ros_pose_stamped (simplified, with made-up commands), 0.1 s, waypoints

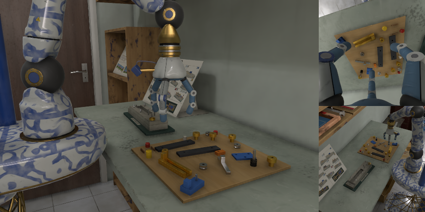R 364 -179 168, 0 -1 -100, 68 73 -1, 101, tips 0 -62 147, 49 28 147, -49 28 147. Base. Camera 39 -784 351, 42 87 -24, 90 -44 -1
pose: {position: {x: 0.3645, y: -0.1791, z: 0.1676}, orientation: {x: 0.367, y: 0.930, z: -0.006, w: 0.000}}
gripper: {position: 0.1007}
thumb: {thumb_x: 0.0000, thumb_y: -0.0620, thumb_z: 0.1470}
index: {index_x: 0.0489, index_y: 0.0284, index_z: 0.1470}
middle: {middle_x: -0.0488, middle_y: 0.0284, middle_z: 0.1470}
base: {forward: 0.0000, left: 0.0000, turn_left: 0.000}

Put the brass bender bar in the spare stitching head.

pose: {position: {x: 0.3628, y: -0.1777, z: 0.1534}, orientation: {x: 0.415, y: 0.910, z: -0.002, w: 0.003}}
gripper: {position: 0.0827}
thumb: {thumb_x: 0.0000, thumb_y: -0.0540, thumb_z: 0.1470}
index: {index_x: 0.0389, index_y: 0.0224, index_z: 0.1470}
middle: {middle_x: -0.0388, middle_y: 0.0224, middle_z: 0.1470}
base: {forward: -0.0002, left: -0.0002, turn_left: 0.000}
